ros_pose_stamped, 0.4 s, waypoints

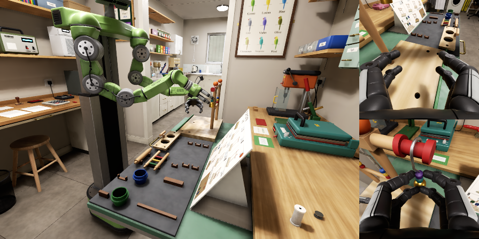R 615 182 252, 73 43 -52, 50 -87 -2, 13, tips 18 -14 146, 18 15 146, -18 8 144, -18 -6 143. L 474 292 139, 43 -81 -40, -89 -45 -4, 75, tips 19 46 146, 18 -45 146, -18 -45 146, -18 45 147. Base. Camera 880 -791 462, -41 85 -33, 90 44 3
right_pose: {position: {x: 0.6147, y: 0.1816, z: 0.2525}, orientation: {x: -0.845, y: -0.218, z: -0.469, w: 0.135}}
right_gripper: {position: 0.0127}
right_thumb: {thumb_x: 0.0182, thumb_y: -0.0140, thumb_z: 0.1463}
right_index: {index_x: 0.0184, index_y: 0.0147, index_z: 0.1462}
right_middle: {middle_x: -0.0184, middle_y: 0.0080, middle_z: 0.1436}
right_ring: {ring_x: -0.0184, ring_y: -0.0057, ring_z: 0.1434}
left_pose: {position: {x: 0.4736, y: 0.2921, z: 0.1394}, orientation: {x: 0.704, y: -0.450, z: 0.477, w: 0.273}}
left_gripper: {position: 0.0751}
left_thumb: {thumb_x: 0.0189, thumb_y: 0.0457, thumb_z: 0.1463}
left_index: {index_x: 0.0184, index_y: -0.0453, index_z: 0.1463}
left_middle: {middle_x: -0.0184, middle_y: -0.0450, middle_z: 0.1463}
left_ring: {ring_x: -0.0184, ring_y: 0.0454, ring_z: 0.1467}
base: {forward: 0.0000, left: 0.0000, turn_left: 0.000}

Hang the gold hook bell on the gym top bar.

right_pose: {position: {x: 0.6144, y: 0.1822, z: 0.2546}, orientation: {x: -0.848, y: -0.213, z: -0.468, w: 0.131}}
right_gripper: {position: 0.0000}
right_thumb: {thumb_x: 0.0182, thumb_y: -0.0046, thumb_z: 0.1428}
right_index: {index_x: 0.0184, index_y: 0.0007, index_z: 0.1413}
right_middle: {middle_x: -0.0184, middle_y: 0.0017, middle_z: 0.1415}
right_ring: {ring_x: -0.0184, ring_y: -0.0007, ring_z: 0.1414}
left_pose: {position: {x: 0.4738, y: 0.2925, z: 0.1390}, orientation: {x: 0.705, y: -0.450, z: 0.476, w: 0.273}}
left_gripper: {position: 0.0746}
left_thumb: {thumb_x: 0.0189, thumb_y: 0.0459, thumb_z: 0.1463}
left_index: {index_x: 0.0184, index_y: -0.0456, index_z: 0.1463}
left_middle: {middle_x: -0.0184, middle_y: -0.0452, middle_z: 0.1463}
left_ring: {ring_x: -0.0184, ring_y: 0.0451, ring_z: 0.1466}
